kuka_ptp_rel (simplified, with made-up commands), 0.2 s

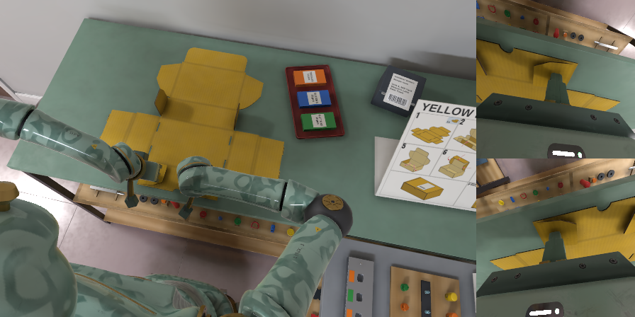R joints 74 30 -94 114 80 -100 120, 429 -89 22, 25 0 -97, 2 100 1, 0. L joints 97 22 -121 113 80 -76 124, 430 85 22, 26 0 -97, 0 100 0, 0. Torso joints 305. Base. Camera 145 -229 903, 40 8 -92, 20 -98 0

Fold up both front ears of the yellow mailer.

R: PTP_REL {A1 0.38, A2 0.21, A3 0.05, A4 0.61, A5 0.47, A6 -0.41, A7 0.42}
L: PTP_REL {A1 0.53, A2 0.36, A3 0.08, A4 0.61, A5 0.36, A6 -0.22, A7 0.06}
